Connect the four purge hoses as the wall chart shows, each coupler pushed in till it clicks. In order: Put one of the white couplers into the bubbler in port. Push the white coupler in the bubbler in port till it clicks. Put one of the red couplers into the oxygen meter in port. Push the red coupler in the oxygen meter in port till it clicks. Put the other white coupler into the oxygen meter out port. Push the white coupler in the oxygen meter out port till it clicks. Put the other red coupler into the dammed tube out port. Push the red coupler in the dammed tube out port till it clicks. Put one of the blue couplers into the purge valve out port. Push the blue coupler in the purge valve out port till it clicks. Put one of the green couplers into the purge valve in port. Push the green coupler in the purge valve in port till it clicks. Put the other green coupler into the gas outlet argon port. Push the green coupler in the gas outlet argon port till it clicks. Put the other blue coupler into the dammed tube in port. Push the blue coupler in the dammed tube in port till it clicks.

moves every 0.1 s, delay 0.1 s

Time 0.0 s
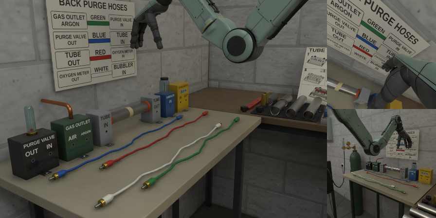C514 R480505531500600500427500568115t519487648i527625649m505626650r484626645e556504473

hold
Rm500498500
Ri497500500m500477498r500488501
Ri495500500m501448482r500451492
Ri493500499m502436455r502430465
Rm502454450r503441438
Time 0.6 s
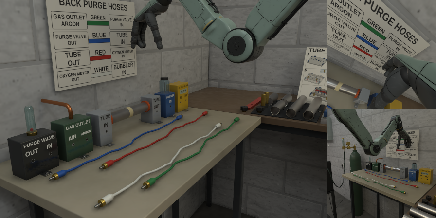C514 R480505531500600500427500568098t519487648i523624649m506585640r483591643e556504473

Rm502480465r504473445
Rm501496486
Rm500498492r500500491
Ri500501500m500500494
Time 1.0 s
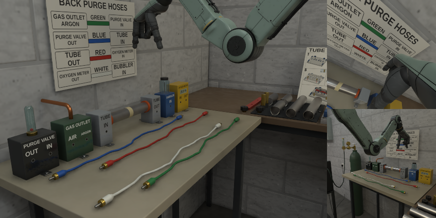C514 R480505531500600500427500568080t520487647i520621650m508553594r487548580e556504473

R504502498501500499500t500503501i500497500
R510505495502500498500t500507501i500494500
R519512491504499496500t500510501i500491500
R528519487507498494500t500511500i500490500
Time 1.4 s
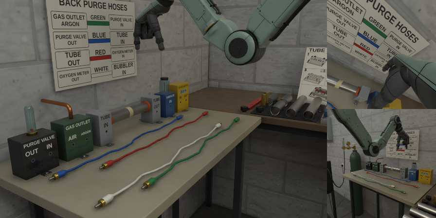C514 R483506530502600502427500568073t520492649i520616650m508553590r487548580e557506472

R534525485509498492500t500510500i500490500
R536529486510498491500t500510500i500489498
R535533489511497490500t500510500i500489492
R533537491511497489500t500510495i501490486
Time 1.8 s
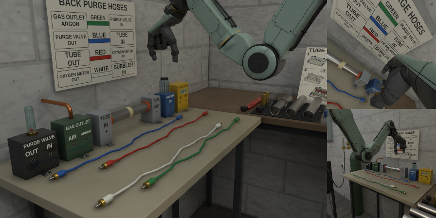C514 R499518525513598517424499565052t520505649i520601649m508553590r487548580e568515461

R531540495512498488500t501511488i502491483
R529542498513498489500t501510484i502492488
R527543499513497489500t501507487i501491495
R525544500513497489500t501507491i501491499
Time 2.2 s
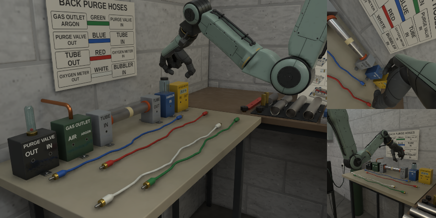C514 R514537524529588537421500562030t521521633i522587630m508553590r487548580e587524445

R524545502514497489500t501508495i501490500
R524546502514497490500t501510498i501495500
R525543501514497491500i500496500
R525541500514497491500t500506500
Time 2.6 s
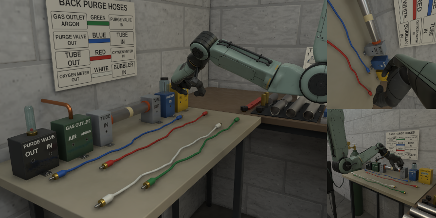C514 R524554525539575553419500559017t522530629i523578630m508553589r487548580e598526437

R521534499511497492500t500501500
R515523499507498495500t500501500
R508512499504499498500t500501500
Rt500502499i500497499m500500499r500500499
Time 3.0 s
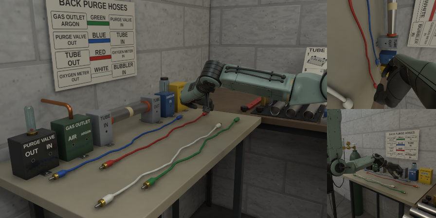C514 R532566525544562565417500556012t522533629i523577630m508553589r487548580e608527431

Rt500501500i500499500m500500501r499500500
R500500500t500502500i500501500m500500501r500500501
Rt500501500m500500501r500500501
Ri500501500 B495500500
B483500500
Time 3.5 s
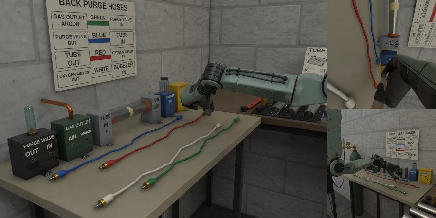C514 R533567525544562565417500556010t522536629i523577630m508552590r487548580e609526430

B470500500
B462500500
B463500500
B472500500
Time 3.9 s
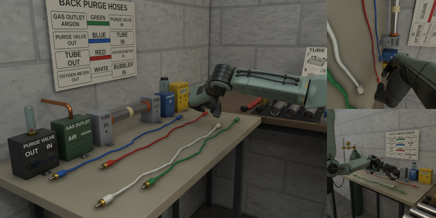C514 R541567518544562565417500556010t522536629i524577630m508552590r487548580e617527423

B486500500
R496503504
hold
hold
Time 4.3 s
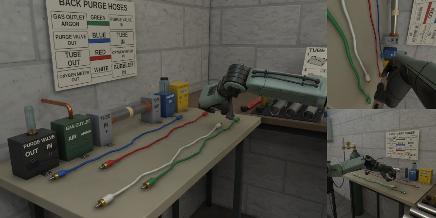C514 R547566512544562565417499556010t522536629i524577630m508552590r487548580e623526418

hold
hold
hold
hold
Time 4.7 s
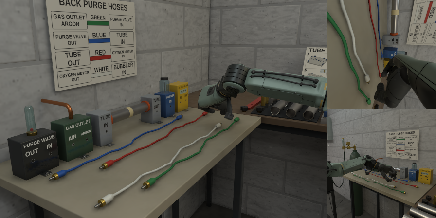C514 R547566512544562565417500556010t522536629i524577630m508552590r487548580e623526418

hold
hold
R501506500
R501514501500499500500
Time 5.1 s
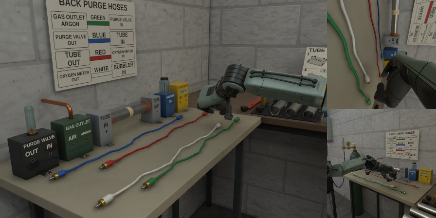C514 R546567513544562565417500556010t522536629i524577630m508552590r487548580e623526418

R501521502
R502525502500499500500
R501523502
R501517500
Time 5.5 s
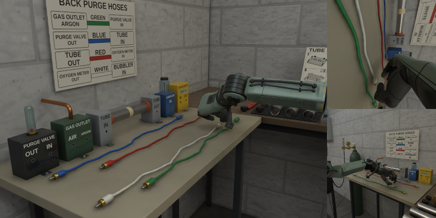C514 R547575513543562566417500555010t522536629i524577630m508552590r487548580e623527418

R500511499
R500507500
hold
hold
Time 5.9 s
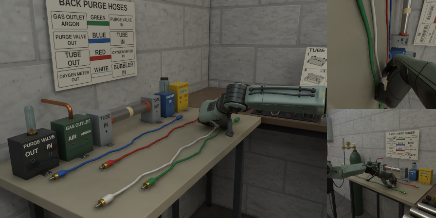C514 R547580514543561566416499555010t522536628i523577630m508552590r487548580e622526418

Ri500500501
hold
Rt501501501i500499501
R501503500500500499500t501505500i501496500
hold
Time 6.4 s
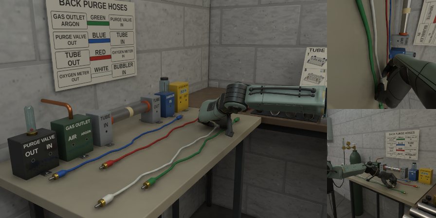C514 R547580514543562566416499555010t522536629i523576630m508552590r487548580e622527418

Ri501495500
Rt500502500i500495500
hold
Rt500498500i500495500
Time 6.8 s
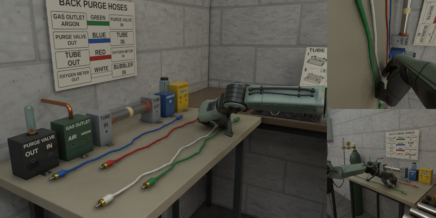C514 R547580514543561566416499555003t522540629i524573631m508552590r487548580e622527418

Rt501502498i501495498m500500498r500500498
R502504499t501508496i502491496m500499496r500500496
Rt501512494i502488493
Rt501511495m500500496r500500496
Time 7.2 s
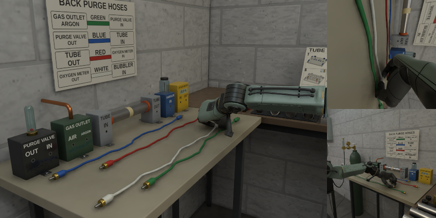C514 R547580514543561566416499555002t522541628i524571630m508552587r487548577e622527418

R502501499t501511495i502487494m500500496r500500497
R501498499m500500496r500500497
R500493501500498500500m500500496r500501497
R498487503500495500500t501510495i502489494m500500496r500501497
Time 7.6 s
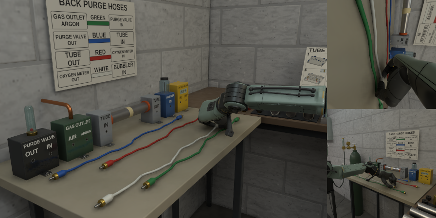C514 R547580514543562566416500555001t522541628i524570630m508552583r487548574e622527418

R495483506500491500500t500506497i501493496m500500496r500501497
R493482509500486500500t500505498i501494497m500500496r500501497
R492484510500484500500t501507497i502493496m500501497r500501497
R492485511500483500500t501509496i502491495r500501498
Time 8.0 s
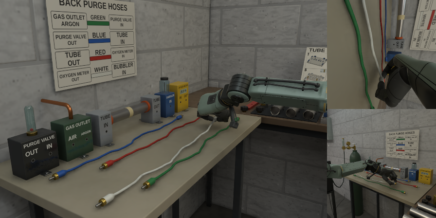C514 R544573516534562571410500543001t522540628i524570630m508552578r487550570e624526417

R492486511500484500500t501510496i502490495m500502499r500501498
R493488510500485500500t501511495i502488494
R493490509500485500500t501512494
R493492509500486501500t501513494i502487493
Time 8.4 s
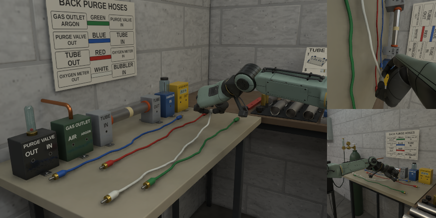C514 R540567521516562577402500520002t523541628i525570631m508554576r486551567e624526415

R493493509500486501500
R493493510500485500500
R493494510499484500500
R492495510499484500500
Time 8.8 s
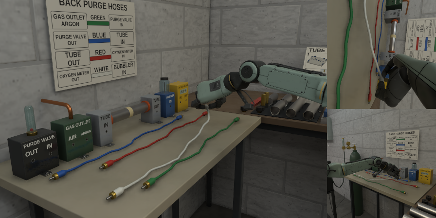C514 R536564525499562579400500498002t522541628i524570631m508554576r486551567e622527417

R491495511500483500500
R491495512500482500500
R491496512499481500500
R490497513499481500500
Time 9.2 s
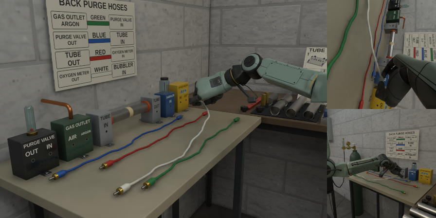C514 R531561530476562575405500469002t522541628i524570631m508554576r486551567e615526427

R490497514500482500500
R489498513500482500500
R489499513499482500500
R488499514499482499500
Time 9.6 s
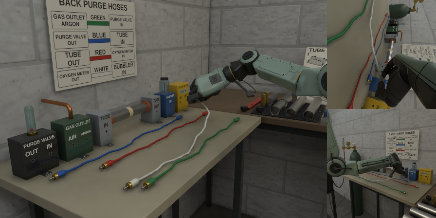C514 R526560535458562567415500447002t522541628i524570631m508554576r486551567e611525438

R488499515499482499500
R487499514499482500500
R488499514500483500500
R490499512500486499500
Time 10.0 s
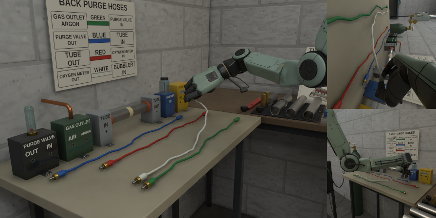C514 R519560541440562551435500424002t522541628i524570631m508554576r486551567e603517460

R492499508499490499500
R495499504499495500500
R498499501500498500500t501509496i502490495r500501500
Rt501506498i501493497
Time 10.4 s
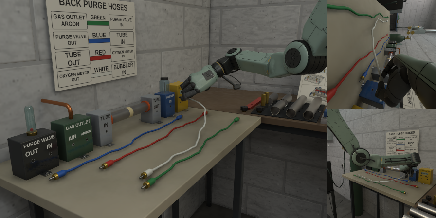C514 R516560544434562542445499416002t522541628i524570631m508554576r486551567e600513468

hold
hold
R499506502
R497511503
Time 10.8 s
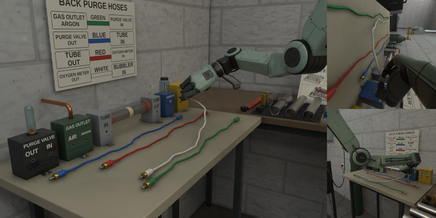C514 R516560544434562543446500416003t523540629i524570631m508554576r486552567e600513468

R494517504499500499500
R492521505
R491519506
R492515506t501508497i502492496
